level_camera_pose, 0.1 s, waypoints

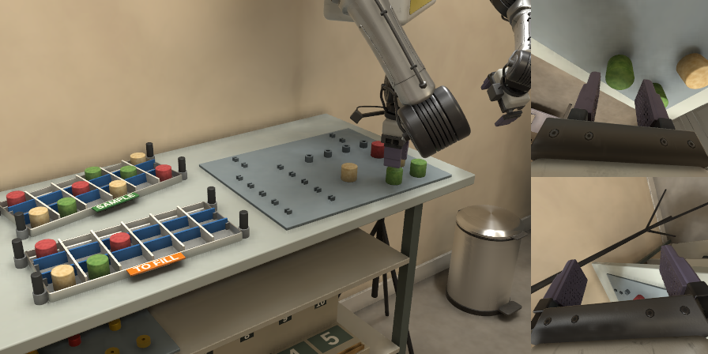R 585 485 1508, -7 69 72, 23 71 -67, 94. L 309 572 1360, 0 100 0, 45 0 89, 46. Base. Camera 644, 0 42 91, 100 0 0
R646621627493569572523571433094 L577643590500600500545500589046 B500500500

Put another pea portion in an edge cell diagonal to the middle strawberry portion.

L577648590500600500545500589046
